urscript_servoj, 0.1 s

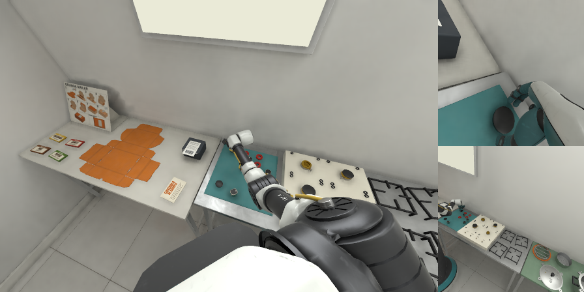R joints 27 15 56 8 -48 8, 576 -394 34, 0 -1 -100, 97 -25 0, 61, tips 15 9 124, 23 85 125, 7 85 125, -10 40 66, -21 39 60. Torso joints 460. Base. Head -26 49. Camera 62 -39 760, 59 -28 -75, -44 -90 0
servoj([0.4787, 0.2631, 0.9821, 0.1392, -0.8348, 0.1435])
rq_move(92)
set_thumb([0.015, 0.009, 0.124])
set_index([0.023, 0.085, 0.125])
set_middle([0.007, 0.085, 0.125])
set_ring([-0.010, 0.040, 0.066])
set_little([-0.021, 0.039, 0.060])
set_torso([0.460])
set_base([0.000, 0.000, 0.0000])
set_head([-0.4506, 0.8511])

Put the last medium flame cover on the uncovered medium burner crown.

servoj([0.4834, 0.2564, 0.9365, 0.1292, -0.7903, 0.1481])
set_thumb([0.015, 0.008, 0.124])
set_base([0.000, 0.000, 0.0002])
